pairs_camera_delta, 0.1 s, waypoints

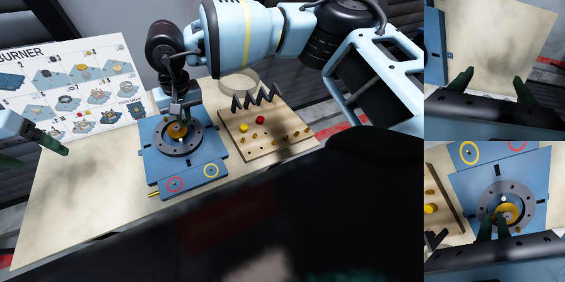R -84 -60 438, 0 54 84, -93 31 -20, 13. L -414 39 339, 0 53 85, -93 31 -19, 87. Base. Head -22 58. Camera 444, 0 -53 -85

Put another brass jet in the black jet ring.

R: position x=-71 y=-12 z=-1 rotation rx=+0.9 ry=+0.0 rz=+0.3 grip=-13 | L: position x=+0 y=+0 z=+0 rotation rx=+0.1 ry=-0.3 rz=-0.3 grip=+1 | base forward=+1 left=+0 turn_left=+0.0 | head pan=+0.8 tilt=+0.0
